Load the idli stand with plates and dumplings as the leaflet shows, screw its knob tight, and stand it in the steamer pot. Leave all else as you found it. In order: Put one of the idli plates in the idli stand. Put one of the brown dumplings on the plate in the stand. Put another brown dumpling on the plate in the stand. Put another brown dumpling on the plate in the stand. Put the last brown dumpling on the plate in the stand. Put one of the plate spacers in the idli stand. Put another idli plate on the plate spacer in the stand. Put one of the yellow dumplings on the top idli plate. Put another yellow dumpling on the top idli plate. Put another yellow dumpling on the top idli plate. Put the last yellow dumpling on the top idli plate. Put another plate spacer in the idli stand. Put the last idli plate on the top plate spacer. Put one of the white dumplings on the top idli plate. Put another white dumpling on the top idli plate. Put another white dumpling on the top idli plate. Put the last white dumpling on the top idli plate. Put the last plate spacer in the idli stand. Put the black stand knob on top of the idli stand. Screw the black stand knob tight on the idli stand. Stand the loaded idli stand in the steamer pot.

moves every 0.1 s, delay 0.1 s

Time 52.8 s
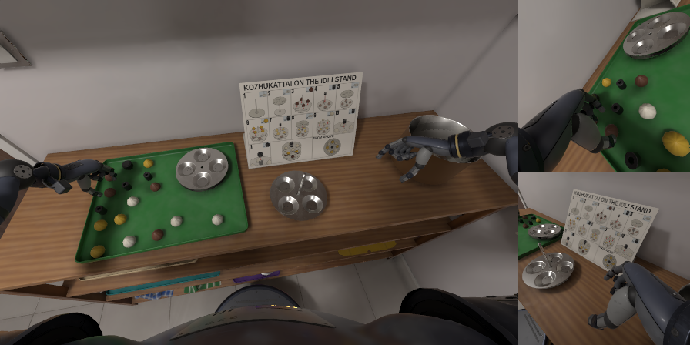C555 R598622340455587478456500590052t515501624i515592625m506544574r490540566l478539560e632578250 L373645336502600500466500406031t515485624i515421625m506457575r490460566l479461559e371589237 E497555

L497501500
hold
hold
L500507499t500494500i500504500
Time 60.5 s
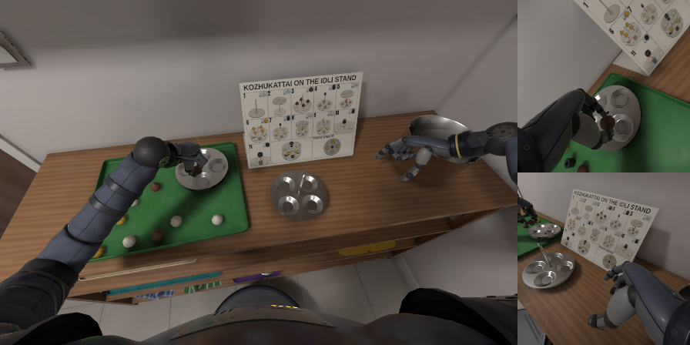C555 R598622340455587478456500590052t515501624i515592625m506544574r490540566l478539560e632578250 L452636347500600500483500401013t516473624i515434625m507455565r490458557l478459552e397611262 E497555

L554504496
L553504496
L553505496
L553506496
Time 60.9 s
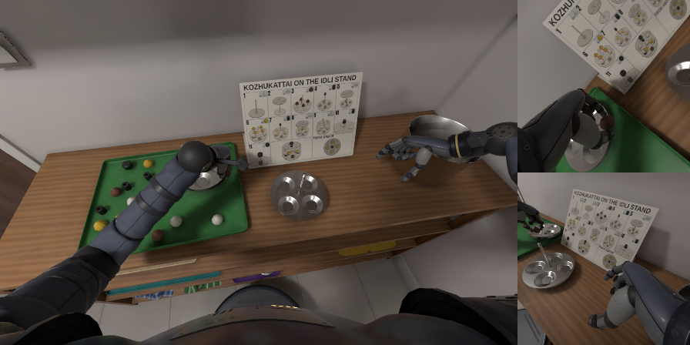C555 R598622340455587478456500590052t515501624i515592625m506544574r490540566l478539560e632578250 L476638345500600500483499401013t516473624i515434625m507455565r490458557l478459552e413617269 E497555

L553506497
L553507496
L553507496501500499500
L550507496e536499507
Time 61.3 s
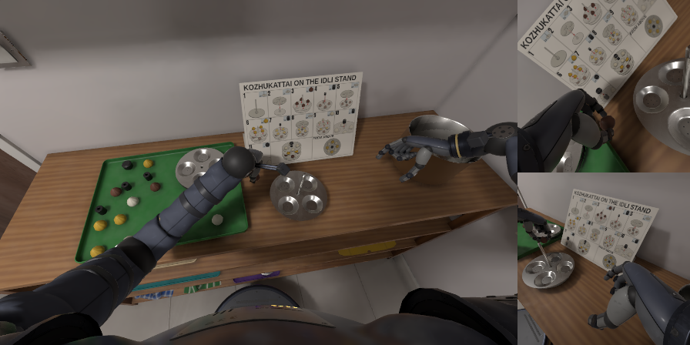C555 R598622340455587478456500590052t515501624i515592625m506544574r490540566l478539560e632578250 L499641343500600500483499401013t516473624i515434625m507455565r490458557l478459552e431620274 E497555

L546508496
L539510497e527496507
L530512497e515493511
L518513499e503492512
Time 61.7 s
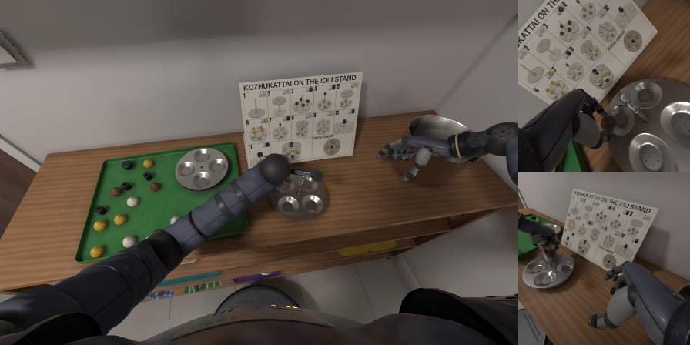C555 R598622340455587478456500590052t515501624i515592625m506544574r490540566l478539560e632578250 L518645342500600500483500401011t515472624i516435625m507455565r490458557l478459552e446619277 E497555

L508513500e498493509
L502509500e497496505
hold
hold
